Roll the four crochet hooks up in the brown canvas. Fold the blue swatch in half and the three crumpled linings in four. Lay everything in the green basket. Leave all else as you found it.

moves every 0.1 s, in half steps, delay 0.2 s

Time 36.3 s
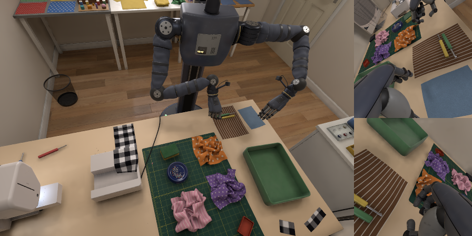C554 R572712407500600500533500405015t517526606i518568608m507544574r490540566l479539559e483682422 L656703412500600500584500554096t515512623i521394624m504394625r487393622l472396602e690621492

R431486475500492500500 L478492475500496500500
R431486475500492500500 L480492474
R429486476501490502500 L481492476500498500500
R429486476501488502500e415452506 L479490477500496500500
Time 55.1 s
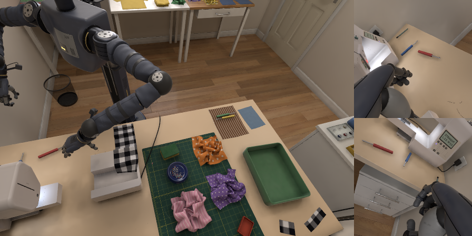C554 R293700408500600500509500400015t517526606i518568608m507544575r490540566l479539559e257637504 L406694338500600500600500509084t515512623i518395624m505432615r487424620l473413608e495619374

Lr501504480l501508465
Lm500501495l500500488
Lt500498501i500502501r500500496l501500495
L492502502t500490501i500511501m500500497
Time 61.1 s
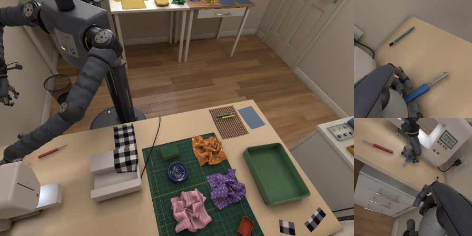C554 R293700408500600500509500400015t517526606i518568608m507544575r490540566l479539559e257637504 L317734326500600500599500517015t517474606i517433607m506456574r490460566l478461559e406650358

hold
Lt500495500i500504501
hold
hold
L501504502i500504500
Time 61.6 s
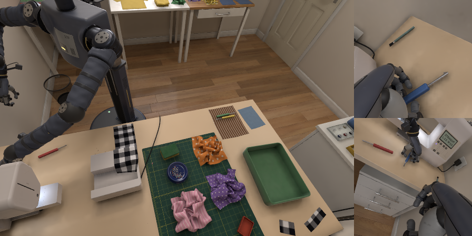C554 R293700408500600500509500400015t517526606i518568608m507544575r490540566l479539559e257637504 L317734326500600500599500517012t517472606i517434607m506456574r490460566l478461559e406650358

Li500504501
L503504501t500499501i500504501
Lt500498501i500504501
Lt500497500i500505500
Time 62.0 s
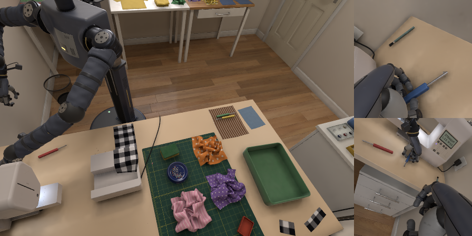C554 R293700408500600500509500400015t517526606i518568608m507544575r490540566l479539559e257637504 L317734326500600500599500517007t517469606i518438607m506456574r490460566l478461559e406650358

Lt500496499
Lt500498499
Lm500500499r500500499
Lt501497498i501504498m500500497r500500497l501499498
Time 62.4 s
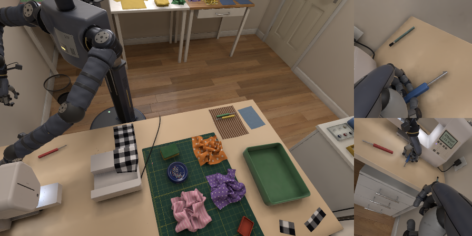C554 R293700408500600500509500400015t517526606i518568608m507544575r490540566l479539559e257637504 L317734326500600500599500517003t517467607i518441608m506456574r490460566l478461559e406650358

Ll501499497
Lt501496498i501505498m500500497r500500497
Lm500500497r500500497l501500497
Lm500500497r500500497
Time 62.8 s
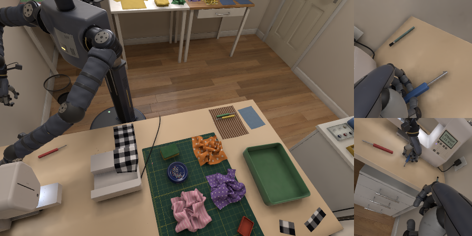C554 R293700408500600500509500400015t517526606i518568608m507544575r490540566l479539559e257637504 L317734326500600500599500517002t518466606i519442607m507456572r490460564l479461557e406650358

Lm500500497r500500497l500500498
Lm500500497r500500497l500500498
hold
L503500501m500500497r500499497l500499498
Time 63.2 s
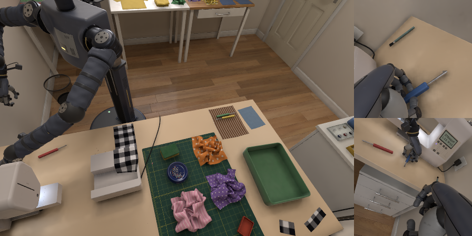C554 R293700408500600500509500400015t517526606i518568608m507544575r490540566l479539559e257637504 L317734326500600500599500517002t518466606i519442607m507456568r490460560l479461554e406650358

L503494501
L500486500
L500480500m500499498r499499499l500499499
L500480500
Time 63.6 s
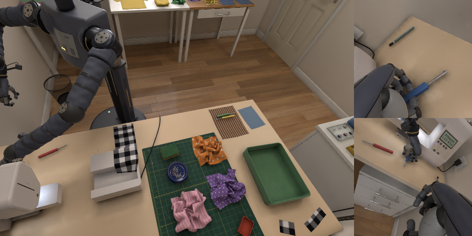C554 R293700408500600500509500400015t517526606i518568608m507544575r490540566l479539559e257637504 L318733326500600500599500516002t518466606i519442608m507456565r490459557l479460552e407649357

L500482500
L502480504r500499499l500499499
L509480509
L517478516
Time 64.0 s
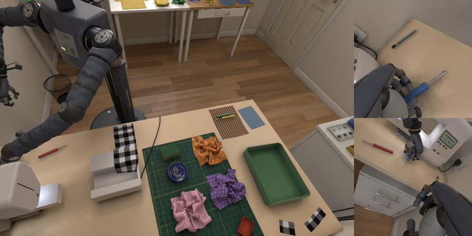C554 R293700408500600500509500400015t517526606i518568608m507544575r490540566l479539559e257637504 L318729326500600499599500516003t518466606i519442608m507455563r490458557l478459552e408646355

L525470527
L539462536e547444473
L552454543
L565450543502498499500
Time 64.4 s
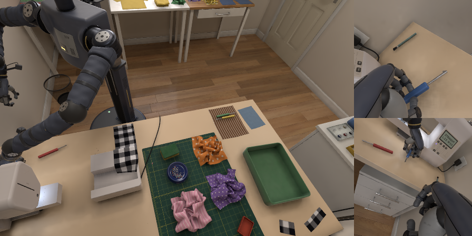C554 R293700408500600500509500400015t517526606i518568608m507544575r490540566l479539559e257637504 L322723331500600499599500516002t518466606i519442608m507455563r490458556l478458551e416637350

L575452535502496499500
R504500498 L579454526502494499500
R509500491500498500500 L584458522502492499500
R517500480500496500500 L584460519502492499500
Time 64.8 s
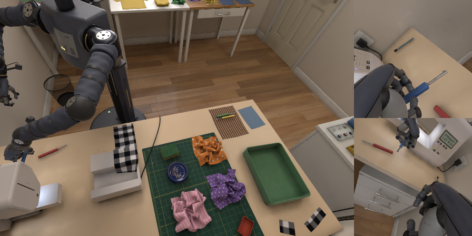C554 R293700408500600500509500400015t517526606i518568608m507544575r490540566l479539559e257637504 L336713338500600499598500519002t518466606i519442608m507455563r490458556l478458551e433626347

R525502469500492500500 L584464519502492499500
R533504460500490500500 L586466518502492499500
R542506451500488500500 L589468519500492500500e592480524
R547508444500486500500 L588472517500492500500e590478530
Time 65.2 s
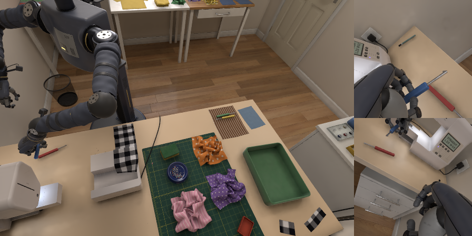C554 R297700403500600500513500401015t517526606i518568608m507544575r490540566l479539559e257642497 L354704343500600500597500525002t518466606i519442608m507455563r490458556l478458551e454622349

R549508443500486500500 L590476516502490499500
R550510445501486502500 L591480518502490499500
R551512446498486501500 L592486517501490497500
R551512446498486501500 L592490517501490497500
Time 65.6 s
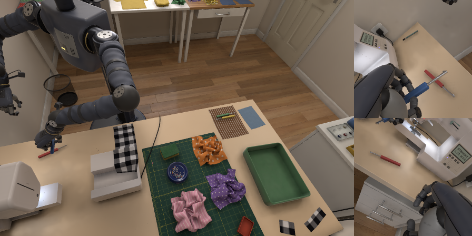C554 R307702391501600500523500403015t517526606i518568608m507544575r490540566l479539559e259650481 L374699346499600500595501532002t518466606i519442608m507455563r490458556l478458551e474619357

R551514446500486500500 L591492515502488499500
R551516446500486500500 L592494513500486500500
R551516446498486501500 L594494512500486500500
R553516450498486501500e529512435 L595494509502488499500
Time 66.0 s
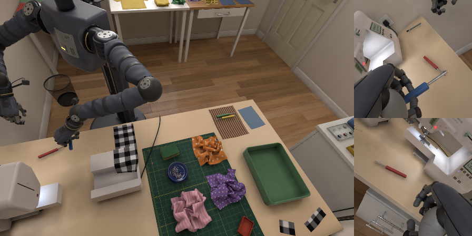C554 R318705379500600501534500406015t517526606i518568608m507544575r490540566l479539559e264656466 L394696350500600500592500539002t518466606i519442608m507455563r490458556l478458551e493619372

R554516452500488500500 L594494507502488499500
R554516452500490500500 L590496507499488498500
R555520453499492498500 L578498507499488498500e542508589
R553522454497492499500 L563500503502490499500e530508570
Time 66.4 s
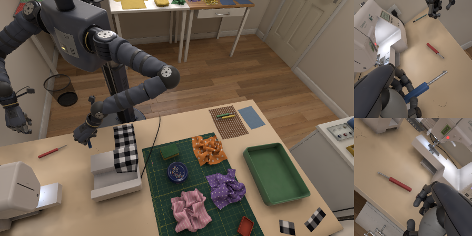C554 R329709368500600501543501410015t517526606i518568608m507544575r490540566l479539559e271659452 L414695351499600500588500548002t518466606i519442608m507455563r490458556l478458551e507620392

R551526455498490501500 L544500502502494499500
R548530453500490500500 L528500501
R543536453500490500500 L513500500500498500500
R534542457498490501500
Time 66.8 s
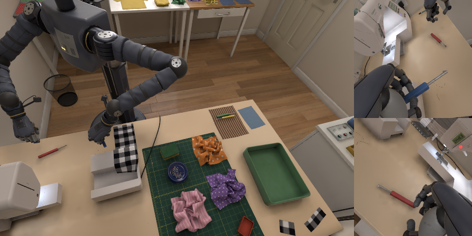C554 R341714358500600500549500413015t517526606i518568608m507544575r490540566l479539559e281662441 L426695352500600500584500554002t518466606i519442608m507455563r490458556l478458551e512621404

R524544467
R515542476499496498500
R508532485
R503520492
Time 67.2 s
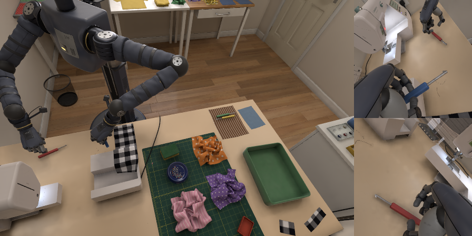C554 R347723349500600501554501416015t517526606i518568608m507544575r490540566l479539559e290665434 L427695352500600500584500554002t518466606i519442608m507455563r490458556l478458551e512621404

R501508497498500501500 Lt500497499i501505497r500499500
hold
hold
hold
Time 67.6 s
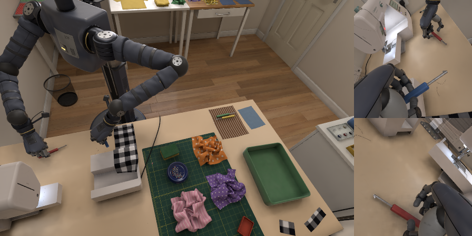C554 R348727348500600500555500416015t517526606i518568608m507544575r490540566l479539559e291666433 L427695352500600500584500554003t518466606i519442607m507455563r490457556l478458551e512621404

R500504500
R500508500
R500514500
R500518500
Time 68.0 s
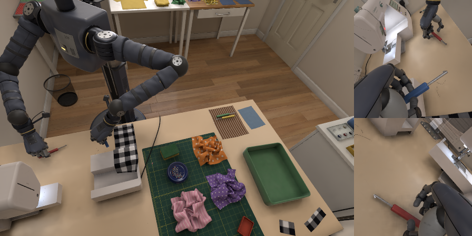C554 R348728348500600500555500416015t517526606i518568608m507544575r490540566l479539559e292666434 L427695352500600500584500554003t518466606i519442607m507455563r490457556l478458551e512621404

R500520500
R500518500
R500516500
R500510500
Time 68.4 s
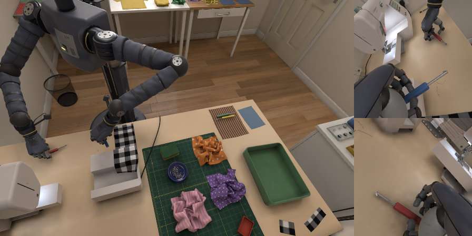C554 R348732348500600500555500416015t517526606i518568608m507544575r490540566l479539559e293668434 L427695352500600500584500554003t518466606i519442607m507455563r490457556l478458551e512621404

hold
hold
R500500500
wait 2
R500504500
R500510500
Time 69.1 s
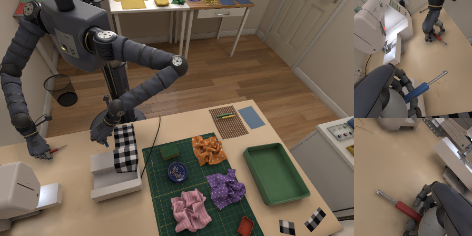C554 R348733348500600500555500416015t517526606i518568608m507544575r490540566l479539559e294668434 L427695352500600500584500554003t518466606i519442607m507455563r490457556l478458551e512621404

hold
R499506503i499501501
R499504503
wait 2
Rt501505500i500496501
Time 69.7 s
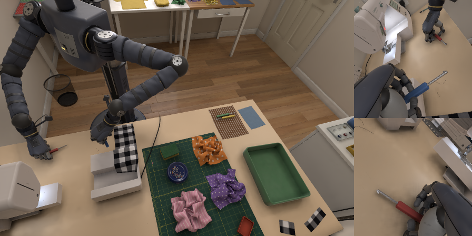C554 R348734347500600500555500416015t517526606i517567607m507544575r490540566l479539559e294668434 L427695352500600500584500554003t518466606i519442607m507455563r490457556l478458551e512621404

hold
R498502501
Ri500495500
Rt500501500
Rt500502500i501495500
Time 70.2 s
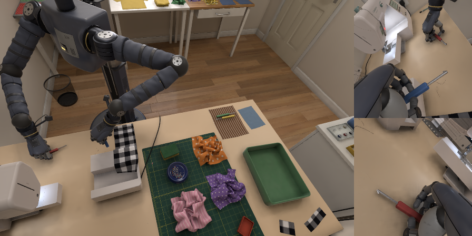C554 R348734347500600500555500416008t518530606i518564607m507544574r490540566l479539559e294668434 L427695352500600500584500554003t518466606i519442607m507455563r490457556l478458551e512621404

Rt500503500i501496500
Rt500503500i501496501
Rt500503500i500496501
Rt500500499i500499499m500500499
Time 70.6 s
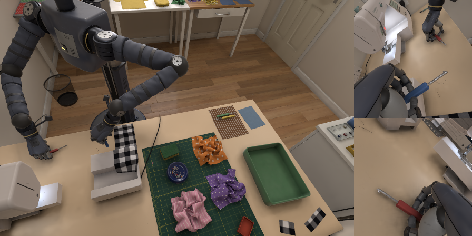C554 R348734347500600500555500416004t518533606i519559607m507544575r490540566l479539559e294668434 L427695352500600500584500554003t518466606i519442607m507455563r490457556l478458551e512621404

Rt500502498i500497498m500500497r500500498l500500498
Rt501503497r500500497
Rt501505498i501496499m500500497l501500497
Rm500500497r500500497
